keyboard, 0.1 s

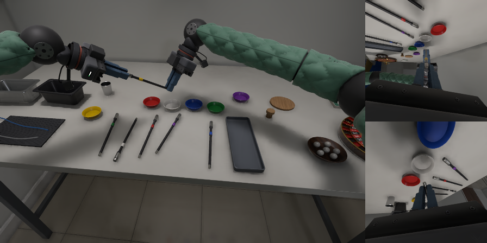R -49 365 645, -47 84 -29, 52 0 -85, 7. L -182 271 563, 71 55 44, -37 -23 90, 11. Camera 460, 0 64 77, 100 0 0

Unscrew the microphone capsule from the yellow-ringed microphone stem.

R> x7 L> x11
